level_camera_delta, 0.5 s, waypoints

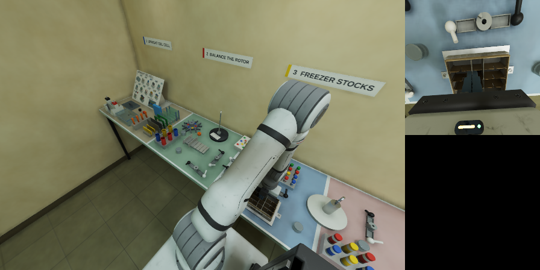R 302 752 365, 0 100 0, 78 0 -62, 0. Base. Camera 1581, 0 67 74, 100 0 0

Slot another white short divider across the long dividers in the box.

R500507500500501499500 B500500500
